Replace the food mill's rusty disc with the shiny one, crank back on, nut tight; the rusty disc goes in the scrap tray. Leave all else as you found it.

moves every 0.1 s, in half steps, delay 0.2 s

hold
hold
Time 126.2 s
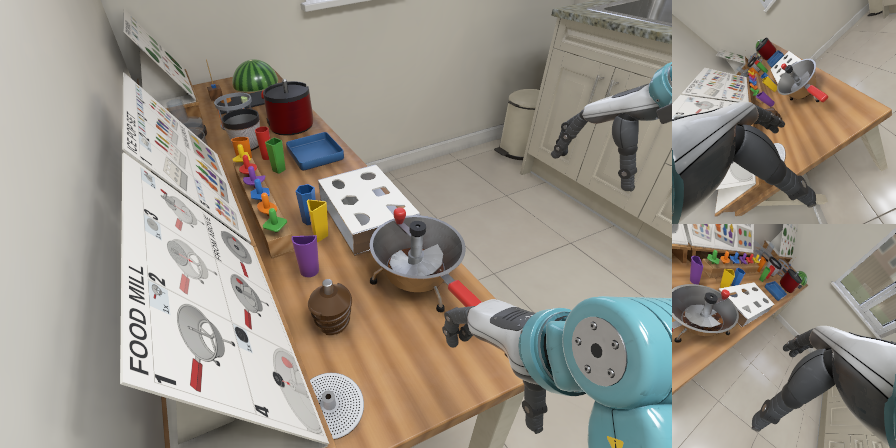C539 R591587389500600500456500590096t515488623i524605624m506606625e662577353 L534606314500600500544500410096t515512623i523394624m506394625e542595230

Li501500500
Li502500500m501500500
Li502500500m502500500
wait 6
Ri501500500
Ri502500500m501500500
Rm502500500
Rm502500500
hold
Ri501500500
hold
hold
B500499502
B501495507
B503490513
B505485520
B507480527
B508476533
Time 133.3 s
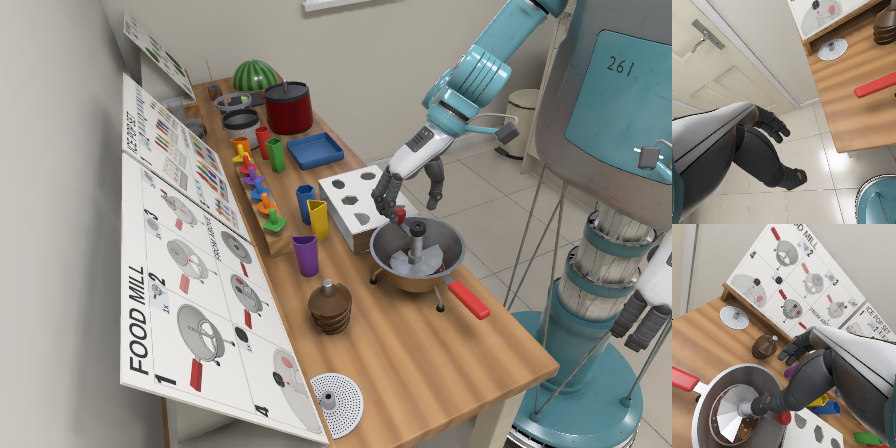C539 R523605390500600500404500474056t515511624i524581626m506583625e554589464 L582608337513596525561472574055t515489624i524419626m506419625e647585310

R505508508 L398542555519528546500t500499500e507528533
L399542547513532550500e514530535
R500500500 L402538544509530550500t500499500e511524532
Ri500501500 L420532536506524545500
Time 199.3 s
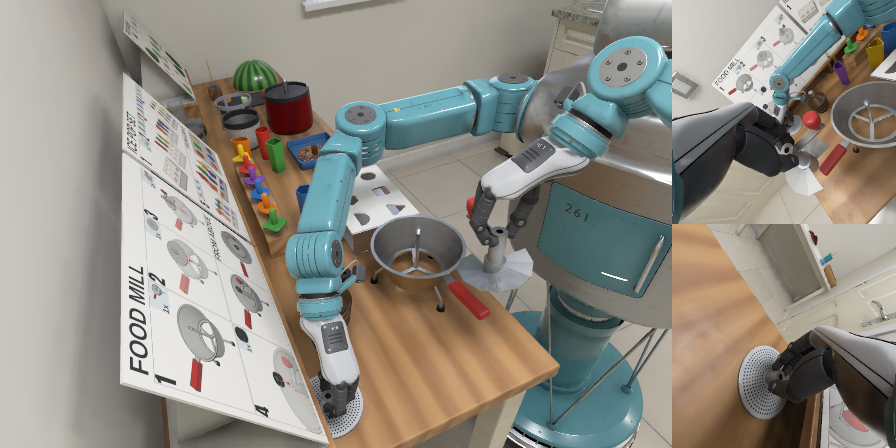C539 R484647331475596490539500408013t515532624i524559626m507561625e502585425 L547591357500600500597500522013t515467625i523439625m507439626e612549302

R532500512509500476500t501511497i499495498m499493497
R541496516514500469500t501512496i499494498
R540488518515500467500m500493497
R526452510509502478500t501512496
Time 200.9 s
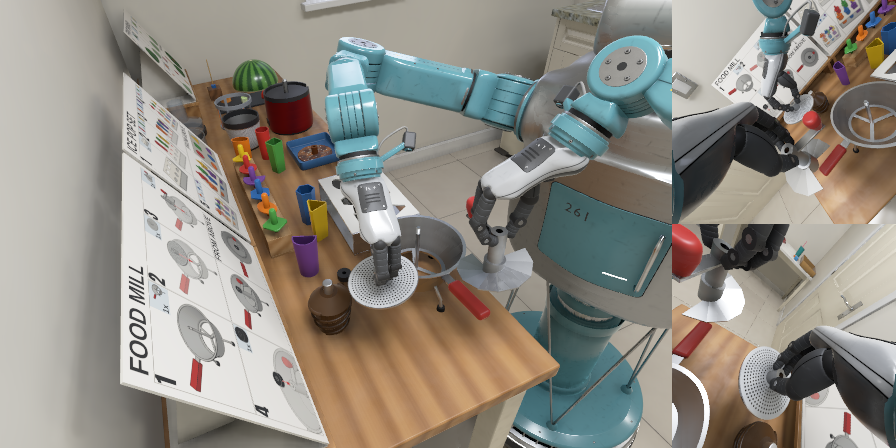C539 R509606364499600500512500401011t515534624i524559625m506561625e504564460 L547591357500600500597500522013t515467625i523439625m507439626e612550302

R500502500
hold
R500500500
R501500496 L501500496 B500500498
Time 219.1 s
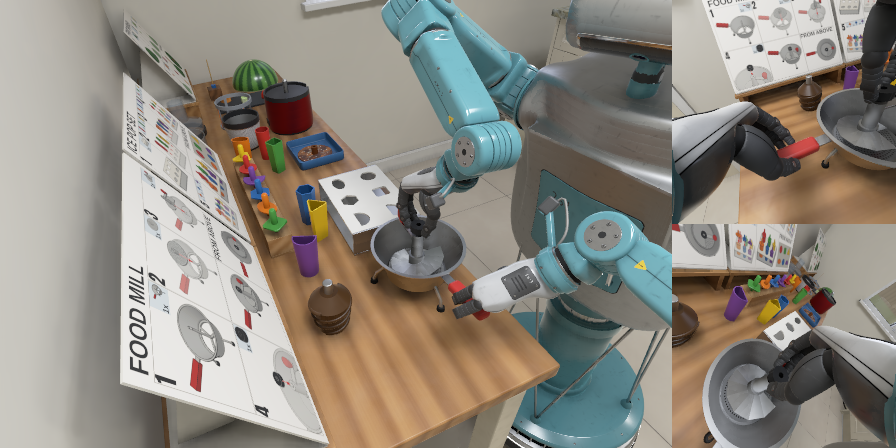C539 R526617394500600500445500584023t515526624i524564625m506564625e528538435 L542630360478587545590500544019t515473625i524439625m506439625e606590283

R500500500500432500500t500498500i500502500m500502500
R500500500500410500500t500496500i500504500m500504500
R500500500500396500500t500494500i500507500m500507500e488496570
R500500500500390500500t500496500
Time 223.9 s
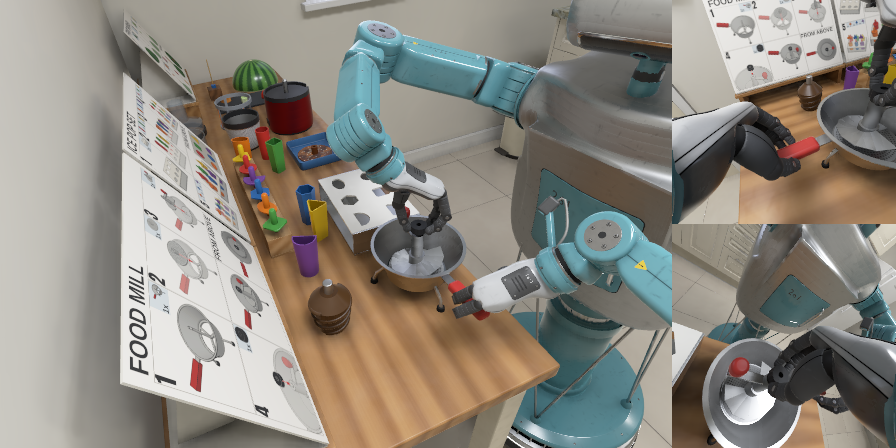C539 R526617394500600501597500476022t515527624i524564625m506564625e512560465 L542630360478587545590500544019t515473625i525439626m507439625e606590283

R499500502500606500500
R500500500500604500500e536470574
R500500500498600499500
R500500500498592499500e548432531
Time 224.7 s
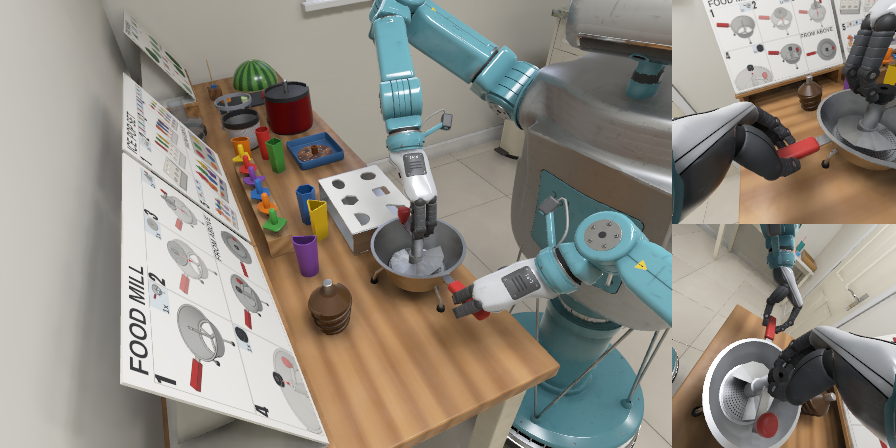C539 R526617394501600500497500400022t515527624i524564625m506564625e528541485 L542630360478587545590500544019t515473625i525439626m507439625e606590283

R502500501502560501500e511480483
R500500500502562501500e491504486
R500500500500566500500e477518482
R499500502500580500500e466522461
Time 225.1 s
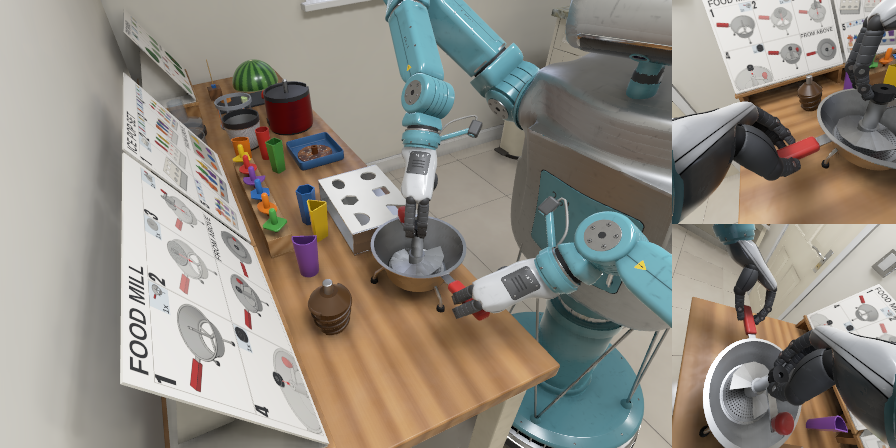C539 R526617394501600500455500411022t514528624i524564625m506564625e531536481 L542630360478587545590500544019t515473625i525439626m507439625e605590283

R500502500500596500500e457522432 Lt502480494i497511496m499509496
R500500500500606500500e469508402
R500500500500608500500
R500500500502608501500
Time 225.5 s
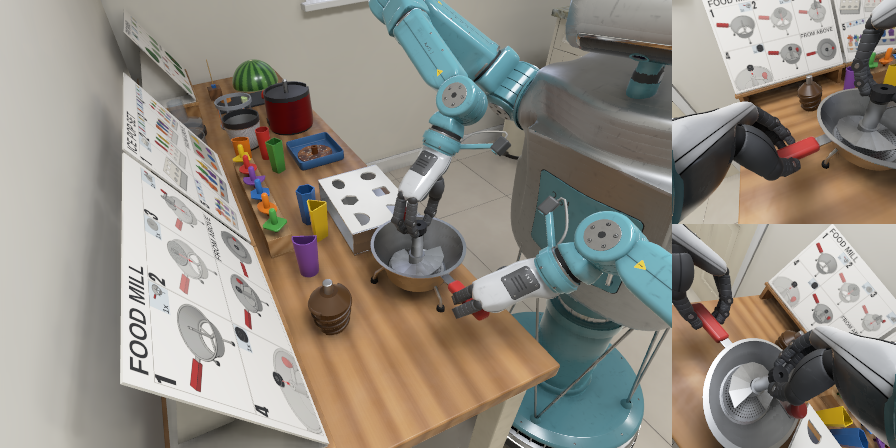C539 R526617394501600499410500456022t515528624i524564625m506564625e524539469 L542630360478587545590500544019t515473625i524439626m506439625e605590283

R500500500502606501500e521476390
R500500500502606501500
R500500500500608500500
R500500500500606500500e515504433
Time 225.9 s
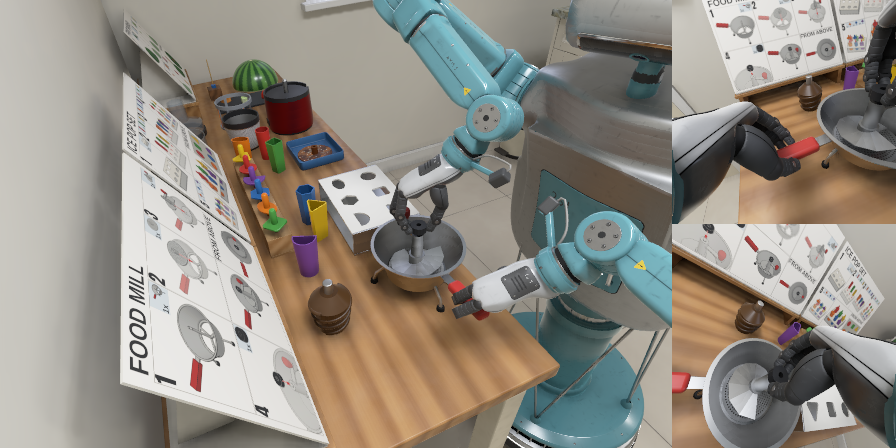C539 R526617394500600499405500531022t515527624i524564625m506564625e527535446 L542630360478587545590501544019t515473624i524439626m506439625e606590283

R500500500500600500500
R500500500502566501500
R500500500502528501500
hold
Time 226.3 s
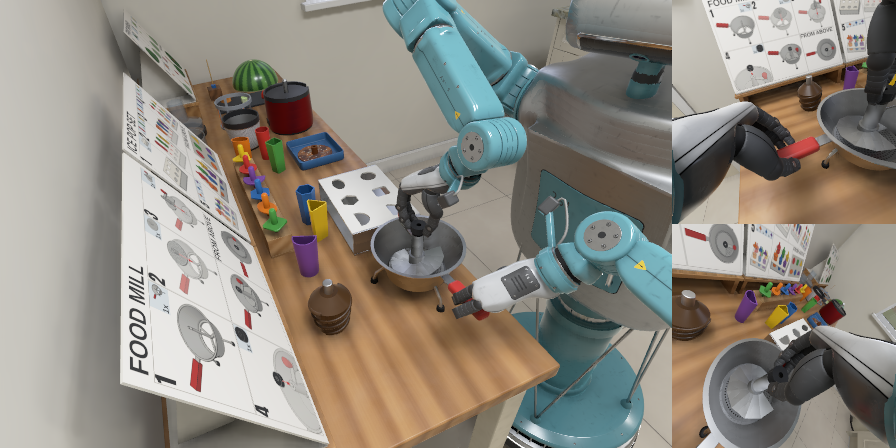C539 R526617394500600500445500583022t515527624i524564625m506564625e529537435 L542630360478587545590500544019t515473625i524439626m506439625e605590283

hold
R500500500498498499500t501510498i499495499m500496499
R500500500498494499500t500504499i500498499m500498499
R500500500500486500500t500499500i500501500m500501500
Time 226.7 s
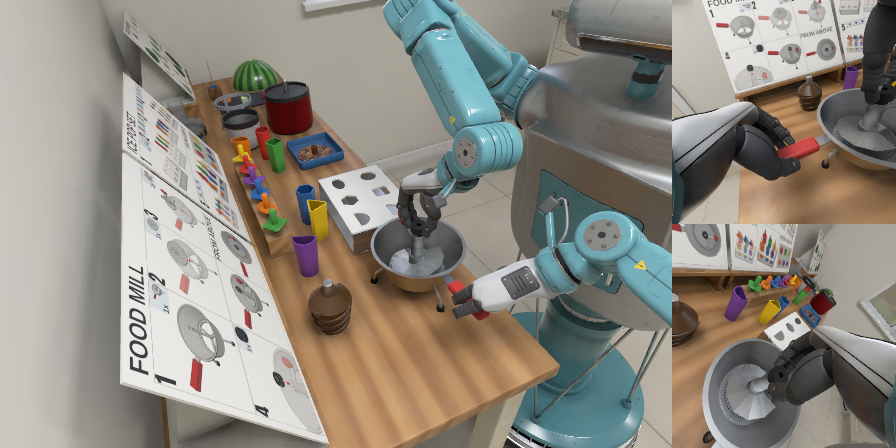C539 R526617394500600500447500585022t515527624i524564625m506564625e529537435 L542630360478587545590500544019t515473625i524439626m506439625e606590283

R500500500500474500500t500499500i500501500
R500500500500452500500t500498500i500502500m500502500
R500500500500432500500t500498500i500502500m500503500
R500500500500412500500t500495500i500506500m500507500
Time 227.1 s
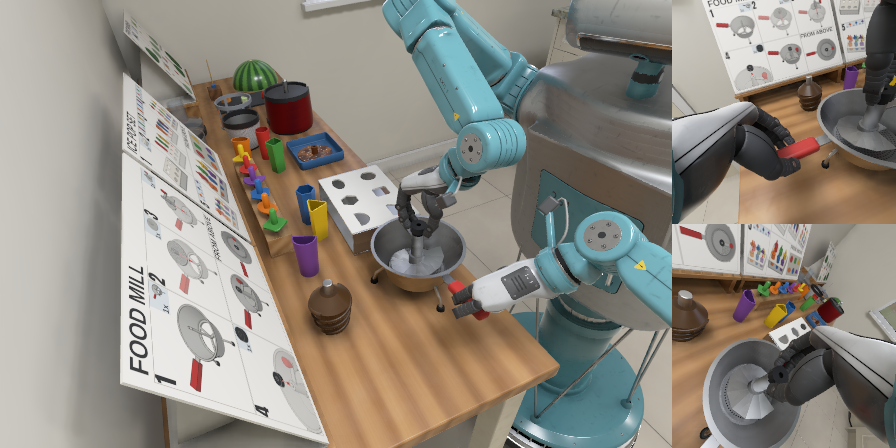C539 R526617394500600500431500572026t515525624i524566625m506566625e529536437 L542630360478587545590500544019t515473625i524439626m506439625e606590283

R500500500500398500500t500495500i500506500e487494572
R502500501500390500500t500497500m501504500
R502498501500390500500
R500500500498390499500e478534620
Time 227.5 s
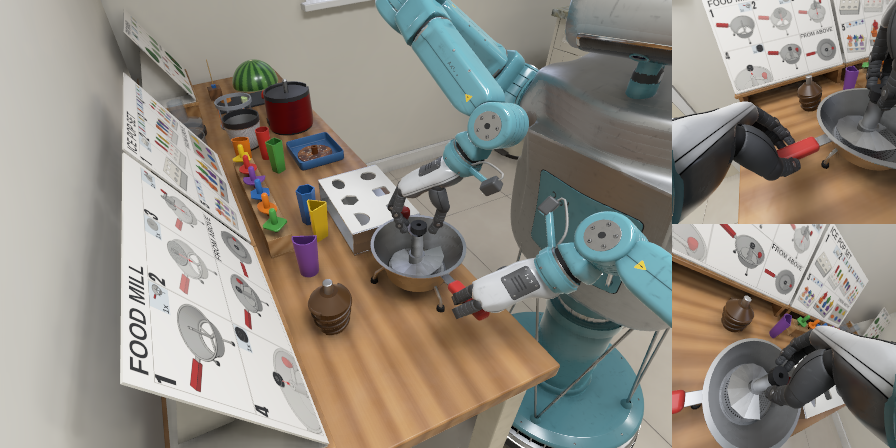C539 R526617394500600500400500510037t515520624i524572625m506572625e526536451 L542630360478587545590500544019t515473625i524439626m506439625e606590283

R500500500498390499500
R500500500500392500500e489554622
R499502502500394500500
R499500502500404500500
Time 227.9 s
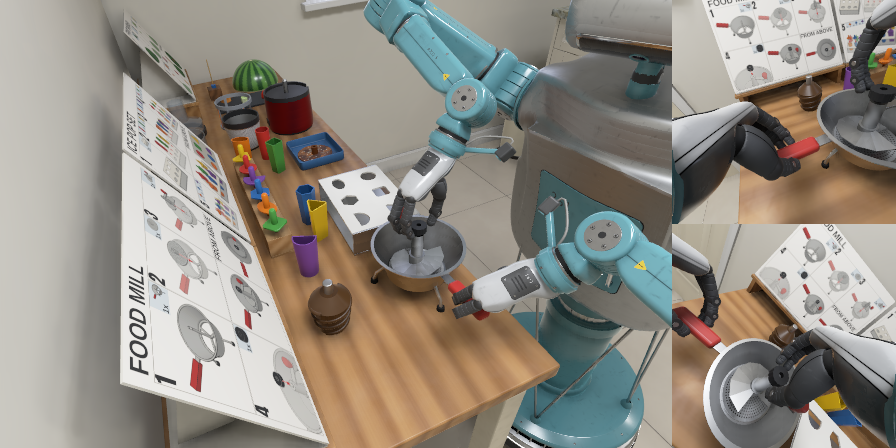C539 R526617394500600500424500436037t515520624i524573625m507573625e522545476 L542630360478587545590500544019t515473625i524439626m506439625e606590283

R497500501501414498500
R499500497501420498500
R499500497498420499500e485556518
R498500499498418499500e474572505
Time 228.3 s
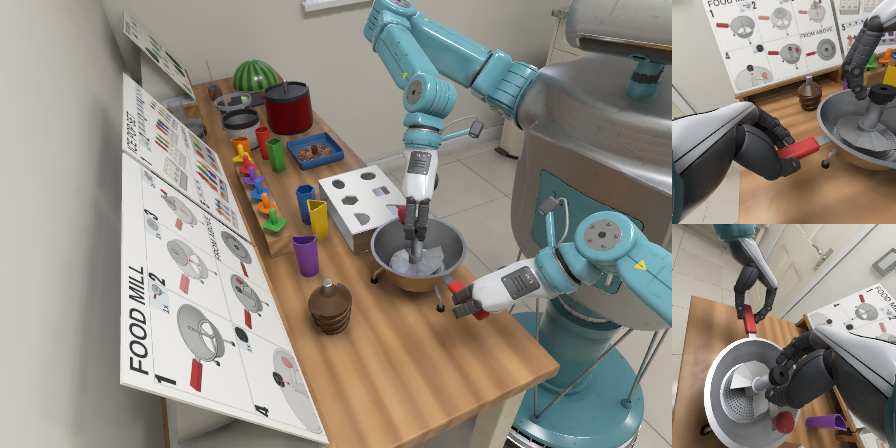C539 R526617394500600501478501402037t515520624i524573625m507573625e522555489 L542630360478587545590500544019t515473625i524439626m506439625e606590283

R497502501500412500500e467582485 Le499500502
R500502500500402500500
R500502500500392500500
R500498500500388500500
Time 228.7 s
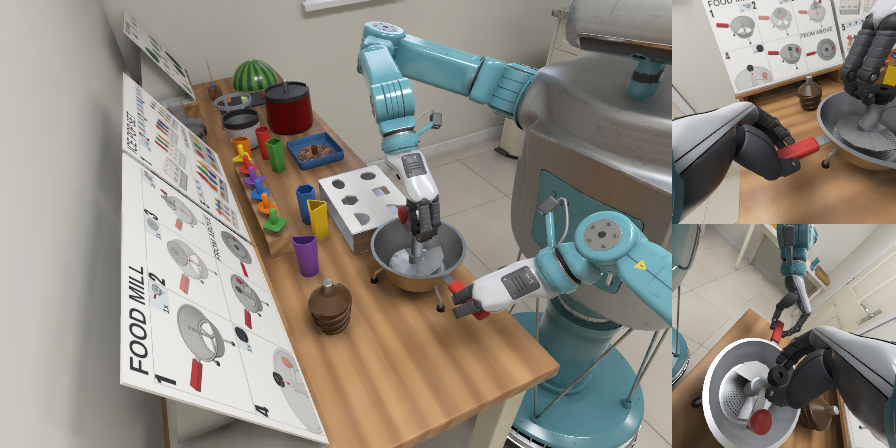C539 R526617394500600500541500409037t515520624i524573625m507573625e515569486 L542630360478587545590500544019t515473625i524439626m506439625e606590283

R500500500500388500500
R501500498502388501500e477508397
R501502498502388501500
R501500498501388503500e494492399
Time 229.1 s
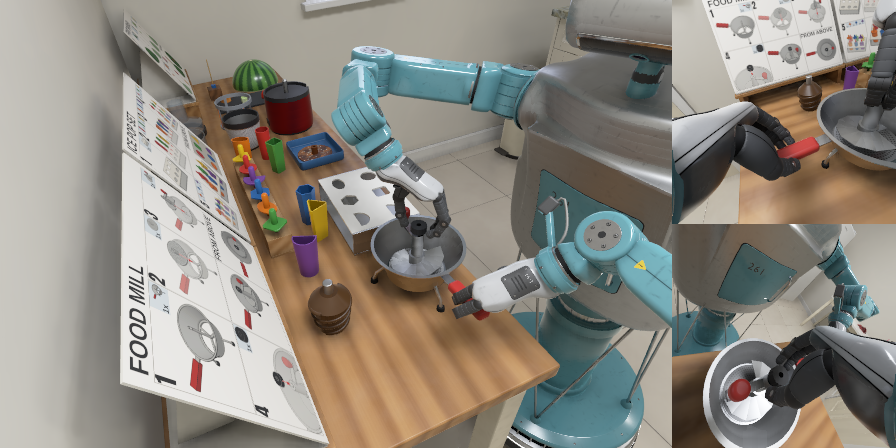C539 R526617394501600500594499466037t515520624i524573625m507573625e510574469 L542630360478587544590500544019t515473625i523439626m506439625e606590283

R500502500501388503500
R500500500501388503500e507484409
R500500500501388503500e517454421
R500498500500388504500e528422433
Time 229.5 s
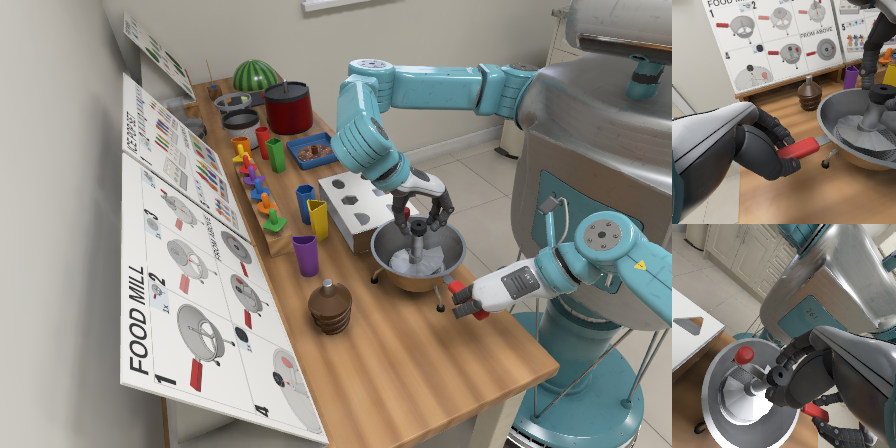C539 R526617394501600499589499545037t515520624i524573625m507573625e509574449 L542630360478587545590500544019t515473625i523439625m506439625e605590283

R499498502502408505500e529424451
R497500501503450503500
hold
R500500500
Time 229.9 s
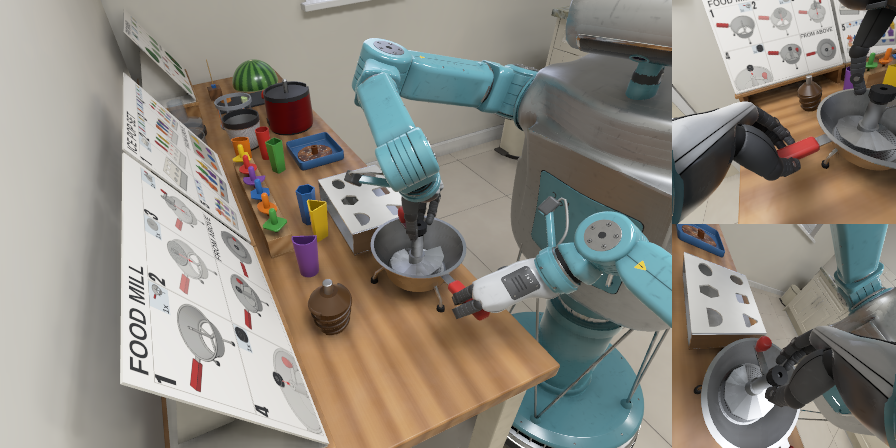C539 R526617394500600500547500588037t515520624i524573625m507573625e514561439 L542630360478587545590500544019t515473625i524439626m506439625e605590283

hold
Rt500505500i500495500m500495500
R500500500500502500500e504488500
Rt500505500i500495500m500495500e506484502
R500500500500504500500t500504500i500495500m500495500e506484502
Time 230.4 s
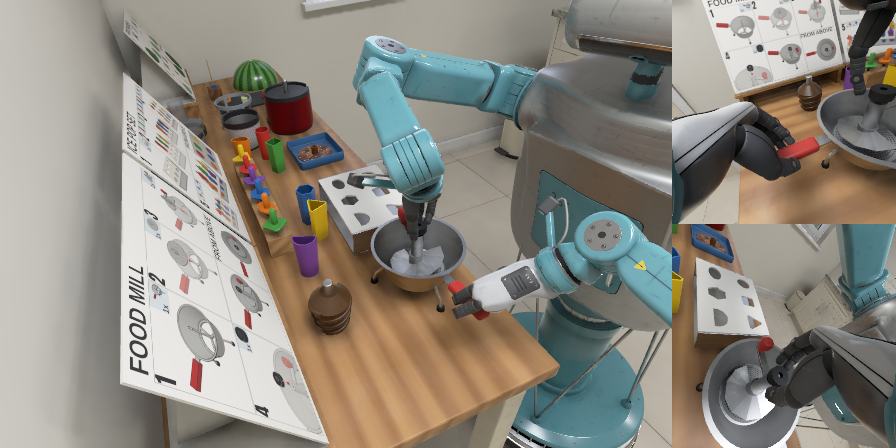C539 R526617394499600501546500589032t515523624i524570625m507570625e514560439 L542630360478587545590500544019t515473625i524439626m506439625e606590283

Rt500503500i500495500m500495500e504488500
R500500500500502500500t500498500i500495500m500495500
R500500500500510500500t501502500i500499500m500499500
R500500500500528500500t501508499i499497499m500497499
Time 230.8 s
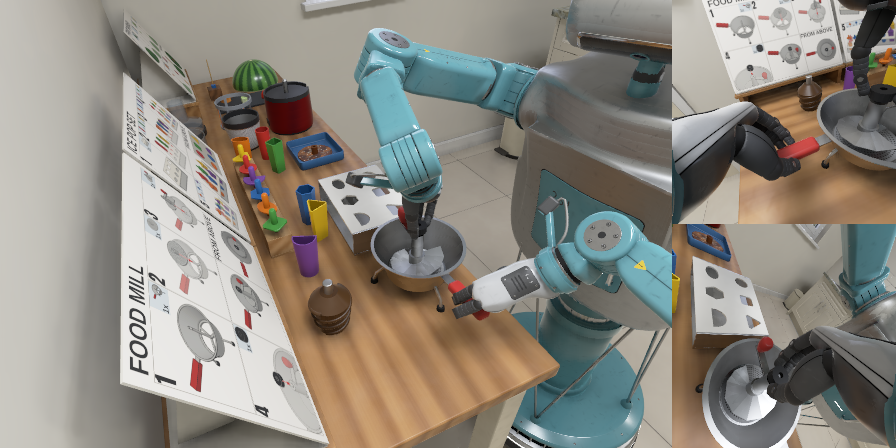C539 R526617394499600501548500588024t515526624i524565626m507565626e515558438 L542630360478587545590500544019t515473625i524439626m506439625e606590283

R498500499500554500500t501513497i499496498m500496497
R500500500498582499500t501514496i499494498m499494497
R500500500498598499500t502514496i499493498m499492497
R500500500500604500500t502513497e491500574
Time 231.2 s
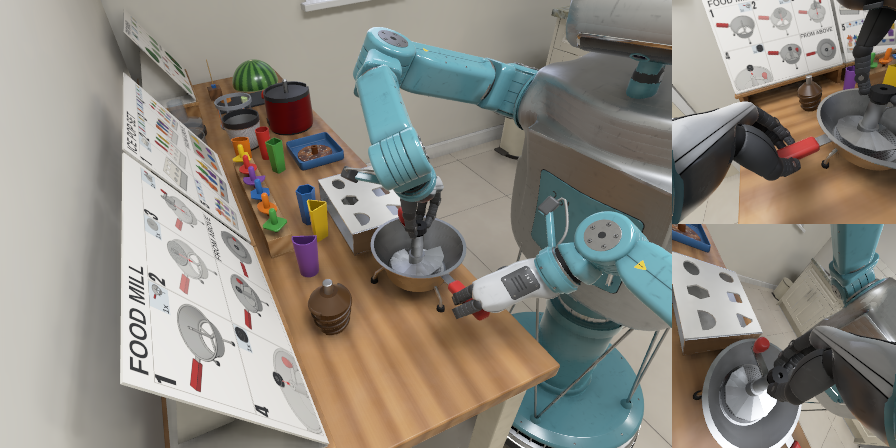C539 R526617394500600501571500571022t514527624i524564625m507565625e513559444 L542630360478587545590500544019t515473625i524439626m506439625e606590283

R500500500500606500500
R500500500500606500500
R500500500500606500500
R500500500500606500500
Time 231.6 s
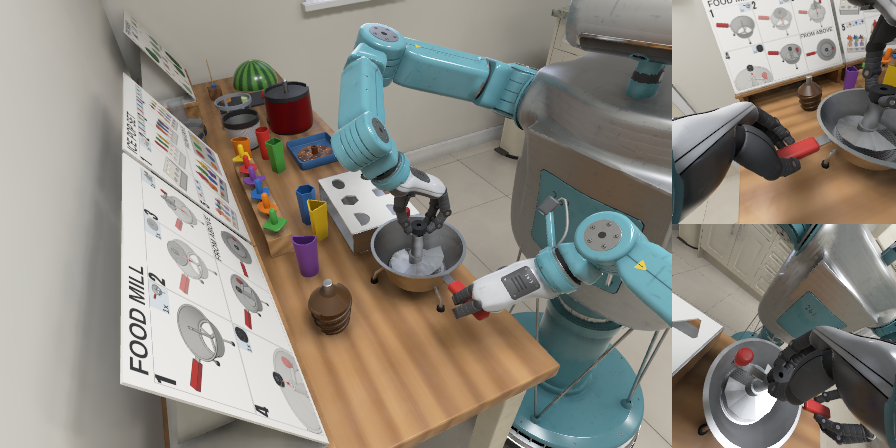C539 R526617394500600500600500503022t515527624i524564625m506564625e512560460 L542630360478587545590500544019t515473625i524439626m506439625e606590283

R500500500500606500500
R499500502499606502500
R499500502497604501500
R499500502497600501500e544450553
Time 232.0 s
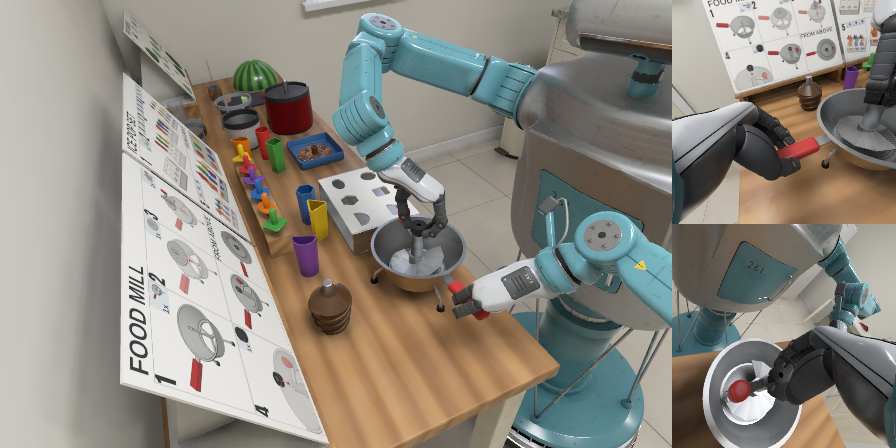C539 R526617394500600501573501432022t515527624i524564625m506564625e516558479 L542630360478587545590500544019t515473625i524439626m506439625e606590283

R500500500500592500500
R500500500500576500500e549418502 Li499510497
R499500502500564500500e548420486
R499500502500560500500e543430478
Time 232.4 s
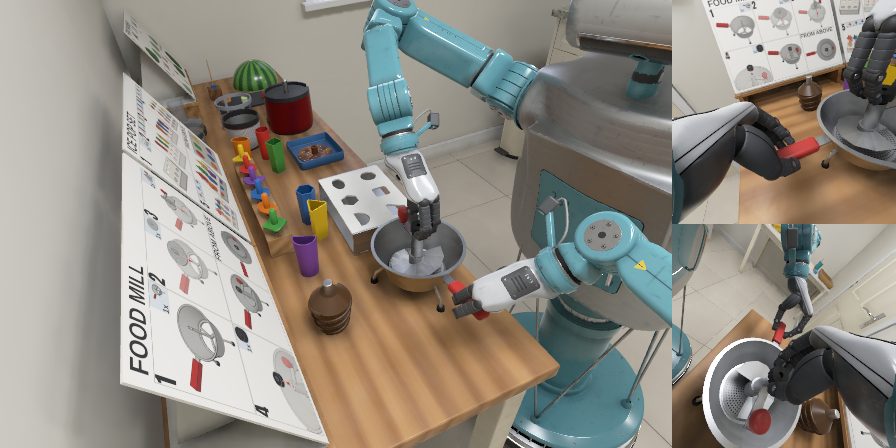C539 R526617394500600501513501401022t515527624i524564625m506564625e525545486 L542630360478587545590500544019t515473625i524439626m506439625e606590283

R501500503500560500500e530454477
R501500503502562501500e506484483
R500500500502564501500e486510486
R500500500499568502500e474520479
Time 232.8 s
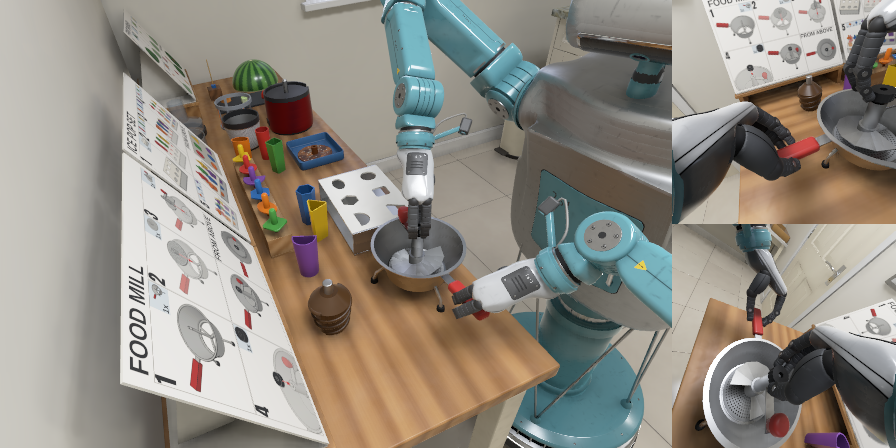C539 R526617394501600500470500405021t515528624i524564625m506564625e531536482 L542630360478587545590500544019t515473625i524439626m506439625e606590283

R500502500499584502500e463522456
R500500500500598500500e458524426
R500500500500606500500e472506399
R500500500500608500500
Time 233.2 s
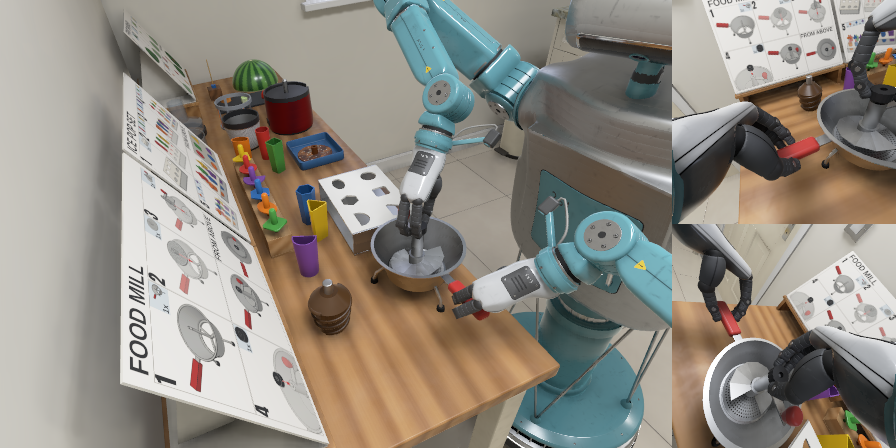C539 R526617394500600500424500435021t515528624i524564625m506564625e524540473 L542630360478587544590500544019t515473625i524439626m506439625e606590283

R500500500502608501500
R500500500502608501500e522476393
R500500500500608500500
R500500500500606500500
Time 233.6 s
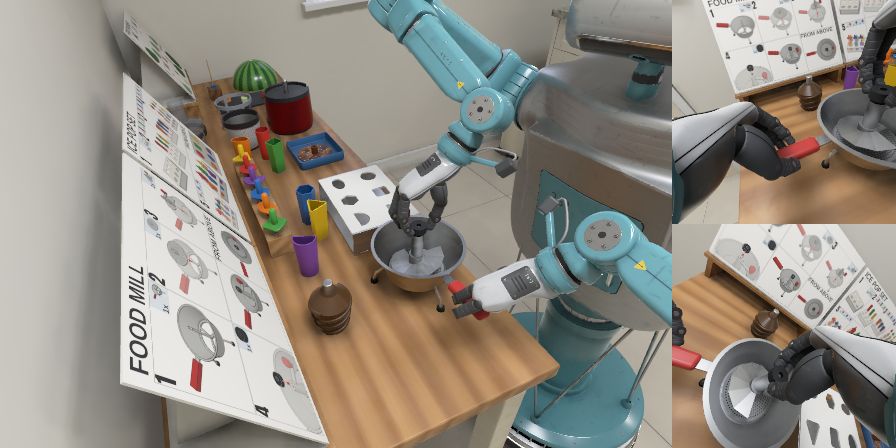C539 R526617394500600500400500506022t515527624i524564625m506564625e526536450 L542630360478587545590500544019t515473625i524439626m506439625e605590283

R500500500500606500500e513508432
R500500500502596501500
R500500500502558501500
R500500500500520500500
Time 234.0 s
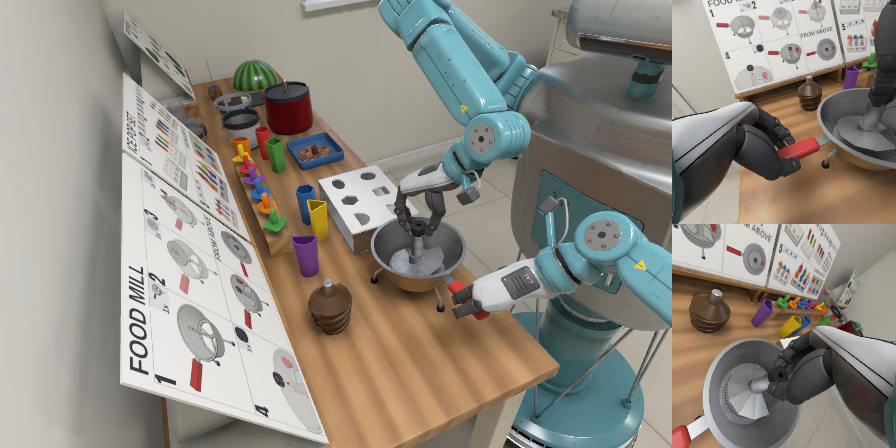C539 R526617394500600499433500574021t515527624i524564625m506564625e528537436 L542630360478587545590500544019t515473625i524439626m506439625e606590283

hold
R500500500500500500500
Rt501509498i499495499m500495498
R500500500500498500500t500503500i500498500m500499500
R500500500500494500500t500499500i500501500m500501500
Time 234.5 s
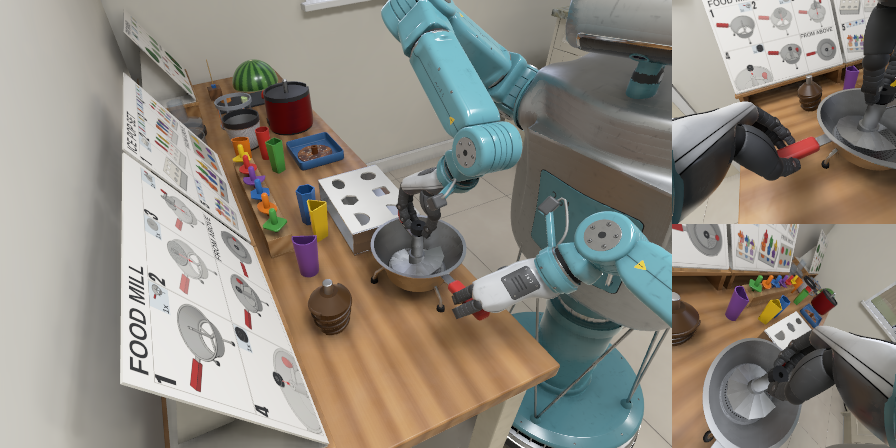C539 R526617394500600500447500585022t515527624i524564625m506564625e528538435 L542630360478587545590500544019t515473625i524439626m506439625e606590283

R500500500500486500500t500499500i500501500m500501500
R500500500500472500500t500498500i500502500m500502500
R500500500500450500500t500498500i500503500m500503500
R500500500500430500500t500494500i500507500m500507500
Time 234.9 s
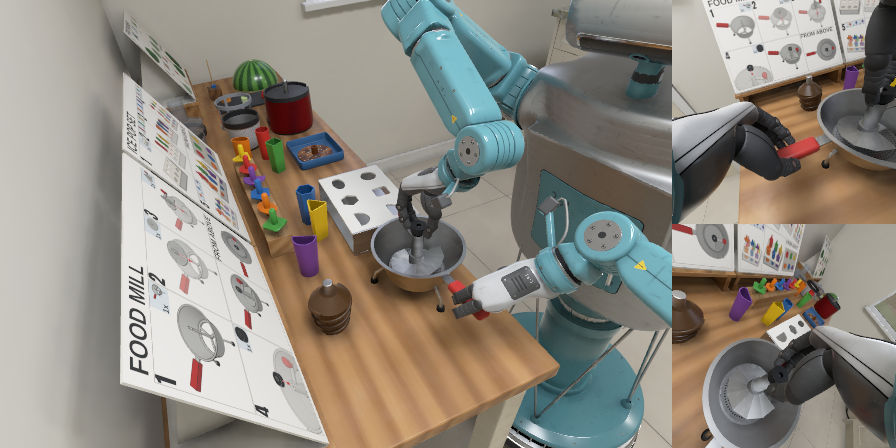C539 R526617394500600500438500578026t515525625i525566626m506566626e528537436 L542630360478587545590500544019t515473625i524439626m506439625e606590283

R500500500500410500500t500495500e495488552
R500500500498396499500t500497500i499504500
R502500501498390499500
R500500500500390500500
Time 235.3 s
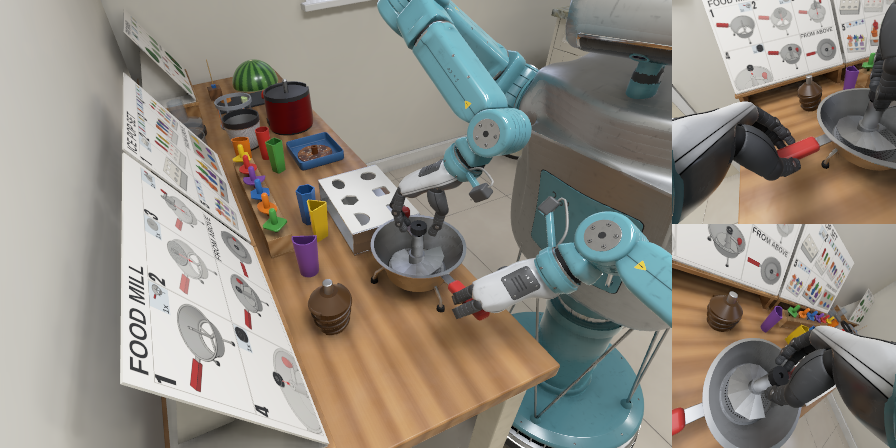C539 R526617394500600500404500527037t515520625i524572626m506573626e526536447 L542630360478587545590500544019t515473625i524439626m506439625e606590283

R500500500500390500500e479534616
R500500500500390500500
R501500503500392500500
R499500502501396498500e499558603
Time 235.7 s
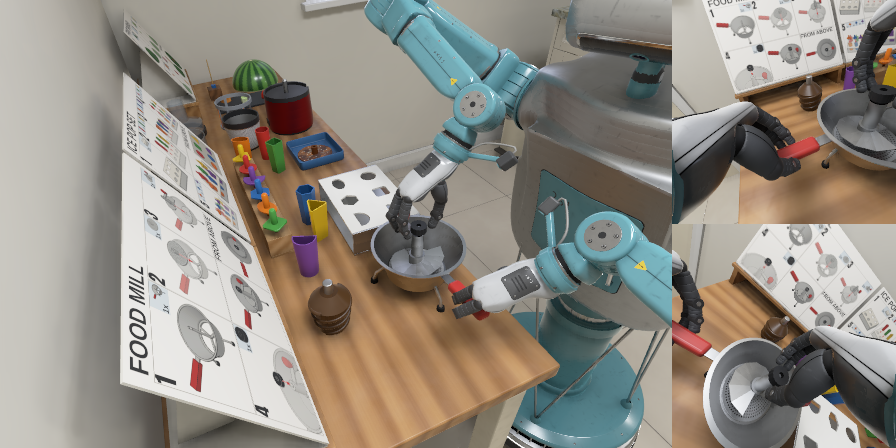C539 R526617394500600500414500450038t515520625i524573626m506573626e522543470 L542630360478587545590500544019t515473625i524439626m506439625e606590283

R498500499499404497500
R498500499498414499500
R498500499498418499500
R498500499500418500500e485554518
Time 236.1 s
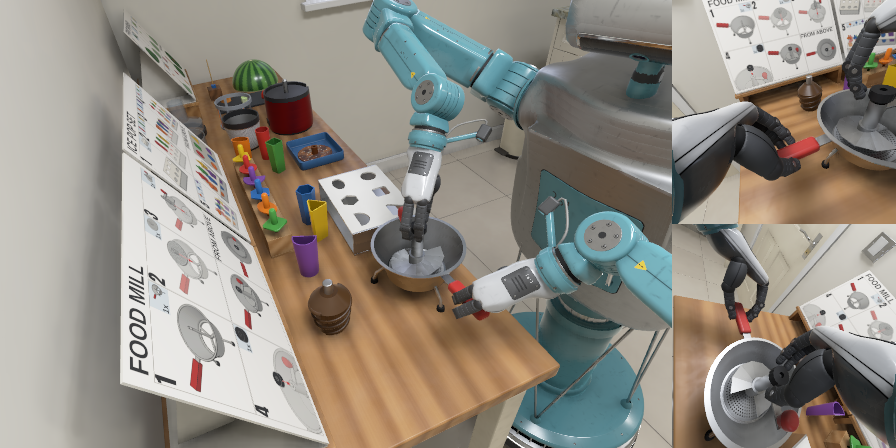C539 R527617394500600500467500406038t515520625i524573626m506573626e522554488 L542630360478587545590500544019t515473625i524439626m506439625e606590283

R498500499500418500500e473572503
R497502501501410498500e466584483
R499500502500398500500
R500500500500390500500
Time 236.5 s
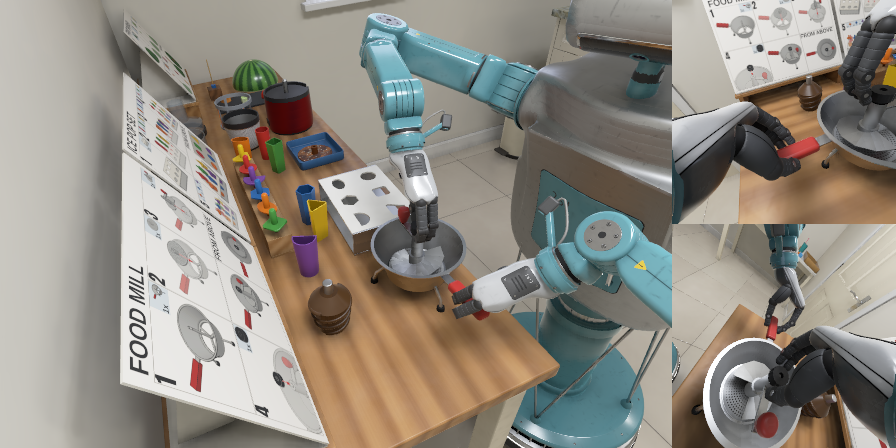C539 R526617394500600501527501404038t515520625i524573626m506573626e517567488 L542630360478587545590500544019t515473625i524439626m506439625e606590283

R501500498500388500500
R501500498500388500500
R501500498500388500500e479506398
R501500498502388501500
